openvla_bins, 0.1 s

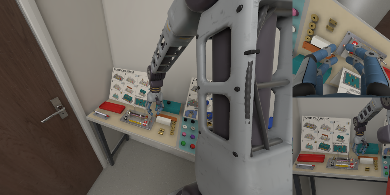R 50 87 627, 1 84 54, -98 10 -14, 20, tips 18 -19 146, 18 18 146, -18 19 146, -18 -17 146. Base. Head -18 33. Camera 541, 0 -84 -54

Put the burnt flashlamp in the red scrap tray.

112 124 135 128 95 107 32 128 125 129 128 133 130 128 134 129 128 123 130 128 128 128 128 128
